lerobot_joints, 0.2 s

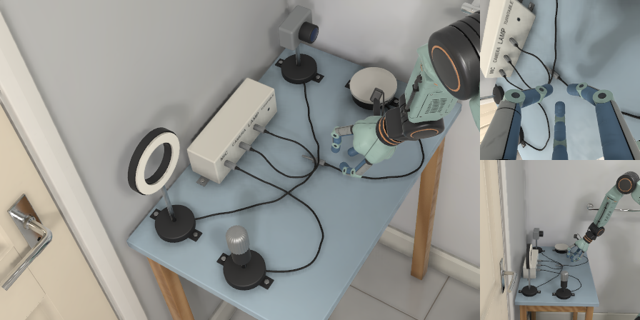R joints 50 47 108 -68 -29 -143, 420 -401 65, 59 -13 -80, -78 18 -60, 27, tips 0 -21 146, 19 11 146, -19 11 146. Torso joints 278. Base. Camera 193 566 1380, 26 -55 -79, -95 -28 -12
{"j1.pos": 50.0, "j2.pos": 46.7, "j3.pos": 107.8, "j4.pos": -67.8, "j5.pos": -28.6, "j6.pos": -142.8, "grip.pos": 19, "thumb_x.pos": 0.0, "thumb_y.pos": -21.5, "thumb_z.pos": 146.3, "index_x.pos": 18.5, "index_y.pos": 10.6, "index_z.pos": 146.5, "middle_x.pos": -18.9, "middle_y.pos": 10.9, "middle_z.pos": 146.4, "t1.pos": 278.1, "forward.pos": 0.0, "left.pos": 0.0, "turn_left.pos": 0.0}

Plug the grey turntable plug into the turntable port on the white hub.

{"j1.pos": 50.0, "j2.pos": 46.8, "j3.pos": 107.7, "j4.pos": -68.2, "j5.pos": -28.1, "j6.pos": -142.3, "grip.pos": 19, "thumb_x.pos": 0.0, "thumb_y.pos": -20.7, "thumb_z.pos": 146.8, "index_x.pos": 19.1, "index_y.pos": 11.3, "index_z.pos": 146.6, "middle_x.pos": -19.0, "middle_y.pos": 10.9, "middle_z.pos": 146.3, "t1.pos": 278.2, "forward.pos": 0.1, "left.pos": 0.0, "turn_left.pos": 0.0}
